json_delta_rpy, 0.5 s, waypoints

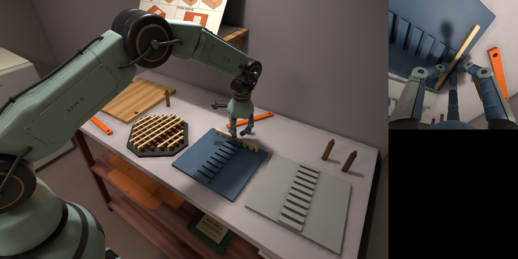R 597 -192 909, 0 1 -100, 100 1 0, 19, tips 0 -18 147, 15 9 146, -15 8 146. Camera -14 -469 1455, 61 48 -63, 60 -80 -3

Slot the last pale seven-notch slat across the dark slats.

{"arm": {"position": {"x": 0.3, "y": -0.3, "z": -18.7}, "rotation": {"roll": 0.0, "pitch": 0.0, "yaw": -0.5}, "grip": 0.09, "thumb": {"thumb_x": 0.0, "thumb_y": 5.0, "thumb_z": 0.0}, "index": {"index_x": -4.0, "index_y": -3.0, "index_z": 0.0}, "middle": {"middle_x": 4.0, "middle_y": -2.0, "middle_z": 0.0}}}
